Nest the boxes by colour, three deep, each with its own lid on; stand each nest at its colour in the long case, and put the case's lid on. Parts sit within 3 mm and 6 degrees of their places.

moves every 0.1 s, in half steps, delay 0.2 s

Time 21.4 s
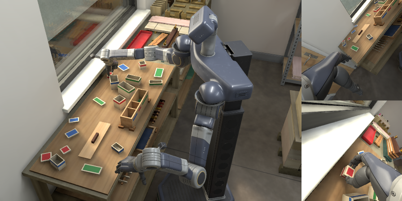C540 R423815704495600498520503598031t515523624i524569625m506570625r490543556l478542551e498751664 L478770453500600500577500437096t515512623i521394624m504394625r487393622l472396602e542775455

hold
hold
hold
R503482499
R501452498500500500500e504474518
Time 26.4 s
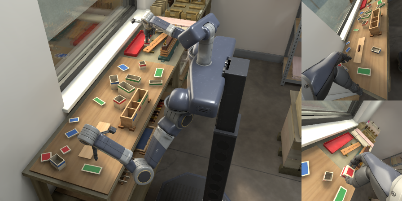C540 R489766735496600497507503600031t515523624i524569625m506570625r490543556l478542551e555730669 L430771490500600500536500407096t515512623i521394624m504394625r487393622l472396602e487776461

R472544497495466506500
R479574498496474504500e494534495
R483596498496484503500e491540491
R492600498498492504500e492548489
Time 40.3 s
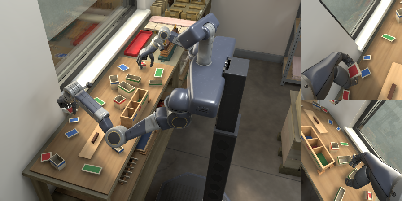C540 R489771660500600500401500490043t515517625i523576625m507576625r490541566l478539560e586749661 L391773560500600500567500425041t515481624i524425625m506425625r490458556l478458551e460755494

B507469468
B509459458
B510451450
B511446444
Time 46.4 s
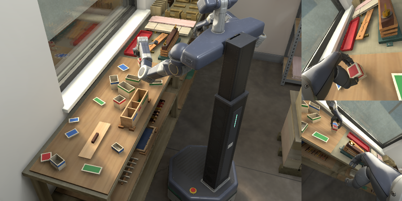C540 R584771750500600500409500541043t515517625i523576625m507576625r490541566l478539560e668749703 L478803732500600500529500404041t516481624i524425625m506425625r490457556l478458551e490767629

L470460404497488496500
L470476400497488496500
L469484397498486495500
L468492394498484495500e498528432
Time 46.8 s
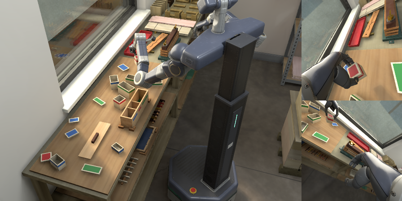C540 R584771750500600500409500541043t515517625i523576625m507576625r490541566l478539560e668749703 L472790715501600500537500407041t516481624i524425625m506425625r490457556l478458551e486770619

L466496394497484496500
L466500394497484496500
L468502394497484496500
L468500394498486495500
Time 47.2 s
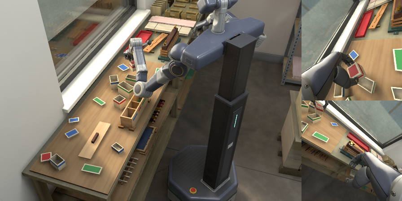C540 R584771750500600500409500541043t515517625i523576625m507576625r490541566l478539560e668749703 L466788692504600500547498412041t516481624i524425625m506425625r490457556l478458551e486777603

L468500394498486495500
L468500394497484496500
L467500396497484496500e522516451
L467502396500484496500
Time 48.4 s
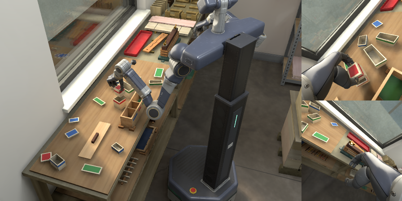C540 R584771750500600500409500541043t515517625i523576625m507576625r490541566l478539560e668749703 L446790628511599502573493432041t516481624i524425625m506425625r490457556l478458551e504790576

L501506498
hold
L501500498
hold
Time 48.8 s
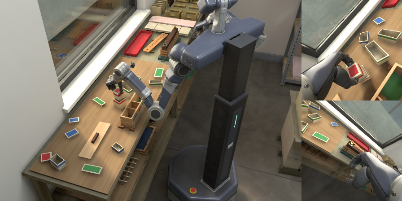C540 R584771750500600500409500541043t515517625i523576625m507576625r490541566l478539560e668749703 L445793625512599501574492433041t516481624i524425625m506425625r490457556l478458551e505791576

hold
hold
hold
L500500500
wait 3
L501502498501498503500
L501506498
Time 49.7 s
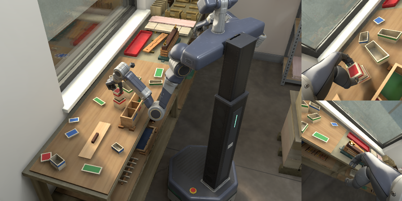C540 R584771750500600500409500541043t515517625i523576625m507576625r490541566l478539560e668749703 L445793625512599501574492433041t516481624i524424625m506425625r490457556l478458551e505791576

L501508498501500503500
L499508497
L497506496
L495504497
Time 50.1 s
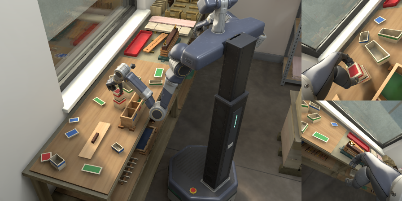C540 R584771750500600500409500541043t515517625i523576625m507576625r490541566l478539560e668749703 L445794625510599502574493433041t516481624i524424625m506425625r490457556l478458551e507792576

L503506499500500509500
L512508499498500517500
L510506498498500513500
hold
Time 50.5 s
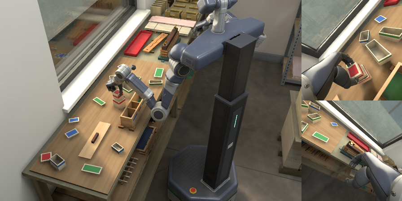C540 R584771750500600500409500541043t515517625i523576625m507576625r490541566l478539560e668749703 L445796625506600501574496433041t516481624i524424625m506425625r490457556l478458551e509793576

hold
hold
L501498498
L503500499
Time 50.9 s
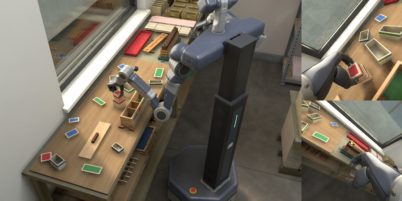C540 R584771750500600500409500541043t515517625i523576625m507576625r490541566l478539560e668749703 L445797625502600501574499433041t516481624i524425625m506425625r490457556l478458551e513794577

L505510498500500504500
L507522499501500507500
L505530498500500504500
L503532499
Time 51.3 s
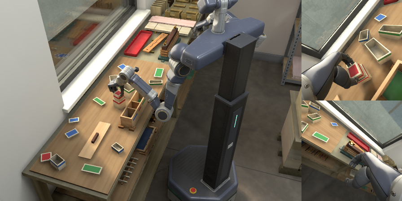C540 R584771750500600500409500541043t515517625i523576625m507576625r490541566l478539560e668749703 L446798625500600501574500433041t516481624i524424625m506425625r490457556l478458551e515795578

L501526498
L499516497
L499506497t500479495
hold
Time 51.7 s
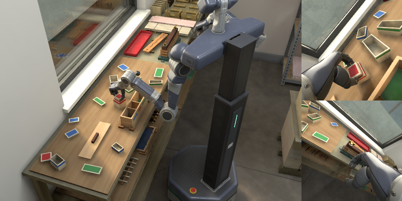C540 R584771750500600500409500541043t515517625i523576625m507576625r490541566l478539560e668749703 L446805626499600500574501433041t516481624i524424625m506425625r490457556l478458551e522796580

hold
L501498498t501484497i499507499m500508498
L501496498t501495499i500502499m500503499
Lt500501500i500499500m500499500
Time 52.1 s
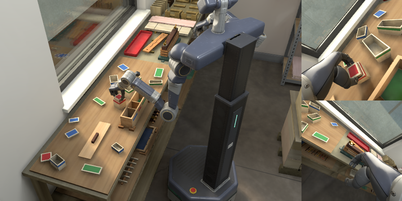C540 R584771750500600500409500541043t515517625i523576625m507576625r490541566l478539560e668749703 L446805625499600500574501433041t515481624i524425625m506425625r490457556l478458551e522797580

Lt500502500i500498500m500498500
Lt500503500i500497500m500497500
Lt500504500i500496500m500496500
Lt500504500r500502503l500501504
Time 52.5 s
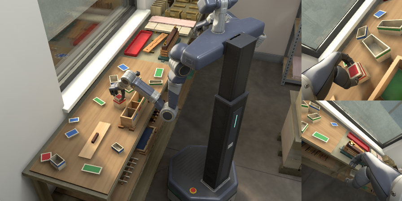C540 R584771750500600500409500541043t515517625i523576625m507576625r490541566l478539560e668749703 L446805625499600500574501433046t515483624i524422625m506422625r490457556l478458551e522796580

Lr500503504l500501503
L499496497t500504500i500497500m500497500r500502507l501502506
L492482494502496501500t500511500i499489500m500489500l500500503e479496487
L479468487502492501500t500515500i499485500m500485500r500501503l500500503e464490482
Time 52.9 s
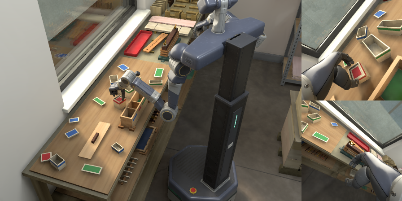C540 R584771750500600500409500541043t515517625i523576625m507576625r490541566l478539560e668749703 L446805625499600500574501433053t515487624i524419625m506419625r490459559l478459554e522796580

L456464476500484500500r500500502l500500502
L435470465500476500500r500500502
L424478460500470500500
L418484459500466500500t500501500r500500502l501500501
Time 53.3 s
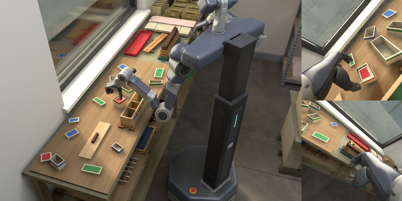C540 R584771750500600500409500541043t515517625i523576625m507576625r490541566l478539560e668749703 L439798622499600500580501440082t515501624i523404625m506404625r490460564l478460558e515794577

L420490460500466500500r500500501
L422494459500466500500
L422496459500466500500l500501501
L422498459499466502500e456472494
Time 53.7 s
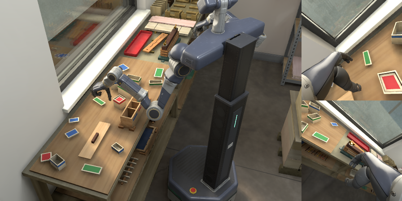C540 R584771750500600500409500541043t515517625i523576625m507576625r490541566l478539560e668749703 L421795613500600500593500463084t515503624i523404625m506404625r490460566l479460559e503789574

L422500459501466503500
L422500459501466503500
L423500461500466500500
L423504461500468500500
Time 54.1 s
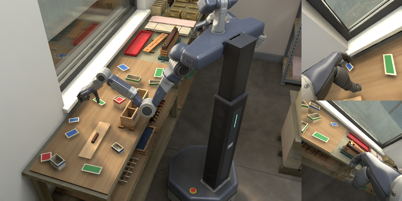C540 R584771750500600500409500541043t515517625i523576625m507576625r490541566l478539560e668749703 L403795604500600501599500488084t515503624i523404625m506404625r490460566l479461560e493783573

L424520460499470502500
L429538462499472502500
L447558471499480502500
L467568481499488502500
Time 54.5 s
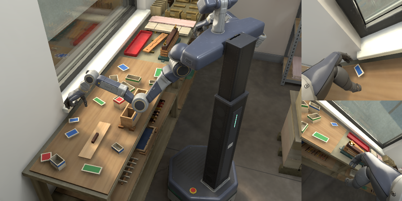C540 R584771750500600500409500541043t515517625i523576625m507576625r490541566l478539560e668749703 L386798595500600500599500512084t515503624i523404625m506404625r490460566l479461560e483775575

L485560490499494502500
L497546496e503504499
L503530499
L503514499
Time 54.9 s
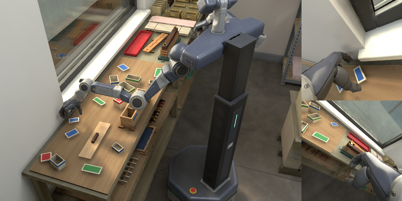C540 R584771750500600500409500541043t515517625i523576625m507576625r490541566l478539560e668749703 L379813592500600500598500521084t515503624i523404625m506404625r490460566l479461560e480773577

L502506501
hold
hold
hold
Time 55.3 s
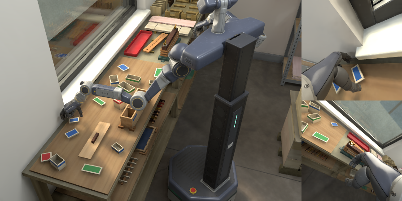C540 R584771750500600500409500541043t515517625i523576625m507576625r490541566l478539560e668749703 L379815592499600500598501521084t515503624i523404625m506404625r490460566l479461560e481773577

L501516498t500491500i500508500m500508500
L503532499t500487500i500512500m500512500
L503530499t500488500i500511500m500512500
L501518498m500507500
L501508498t500494500r500500499l500500499
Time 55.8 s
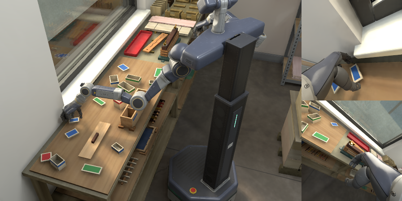C540 R584771750500600500409500541043t515517625i523576625m507576625r490541566l478539560e668749703 L379819592500600500598500521070t515496624i523411626m506411625r490460566l479461560e481774578

L503502499t501487499i500506500m500506499r500500497l501500498
Lt501479497i500510499m500509498l501500497
Lt501479497i500510499m500510498r500500497
Lt501478497i499512499m499513498r500500497l501500497
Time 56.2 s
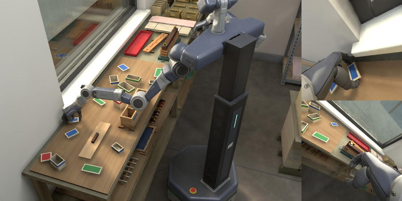C540 R584771750500600500409500541043t515517625i523576625m507576625r490541566l478539560e668749703 L379821592499600500598501521057t515489624i523416626m506417625r490460565l479461559e482774578

Li499512499r500500497
Lr500500497l500500498
Lm500512498r500500497l500500498
hold
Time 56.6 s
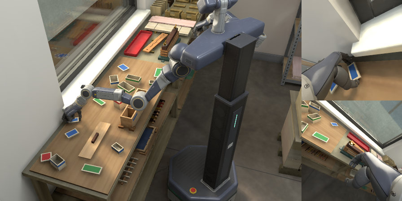C540 R584771750500600500409500541043t515517625i523576625m507576625r490541566l478539560e668749703 L379821592499600500598501521055t515488624i523417625m506417625r490460561l480461555e482774578

Lr500499498l500499498
L501496498
L503478499
L503454499r499499499l500499499
L503432499
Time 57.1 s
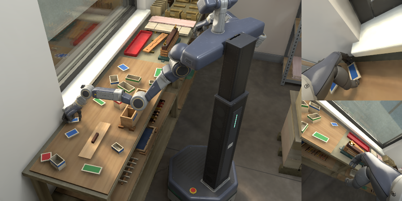C540 R584771750500600500409500541043t515517625i523576625m507576625r490541566l478539560e668749703 L379821592500600500598500521055t515488624i524418625m506418625r491460558l479460553e482774578

L504416500
L508406502r500499499l500499499
L512402504500502500500
L516402508500504500500e483476489
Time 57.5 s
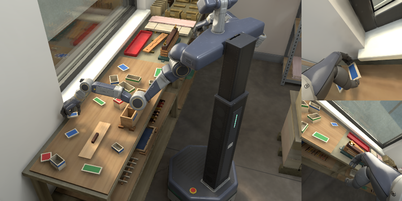C540 R584771750500600500409500541043t515517625i523576625m507576625r490541566l478539560e668749703 L380805592499600500598501521055t515488624i524418625m506418625r490459557l478459552e479772577

L521404511500506500500
L532408516500508500500
L545418522501512498500
L563440531501520498500
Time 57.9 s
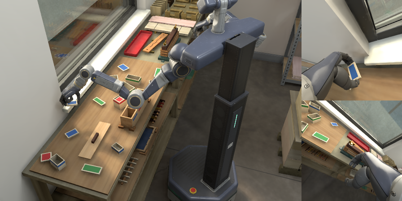C540 R584771750500600500409500541043t515517625i523576625m507576625r490541566l478539560e668749703 L383786594499600500598501518055t515488624i524418625m506418625r490458556l478458551e477768575

L577466539500528500500
L585486545501530498500
L587498546501530498500e529532496
L588502547501532498500e529530496
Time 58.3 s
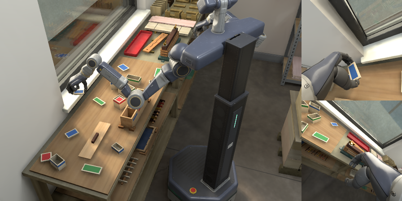C540 R584771750500600500409500541043t515517625i523576625m507576625r490541566l478539560e668749703 L396773601498600500600502503055t515488624i524418625m506418625r490458556l478458551e478770575

L587502546499532497500e527528500
L581502543499530497500
L576502540501526498500
L560500532501522498500
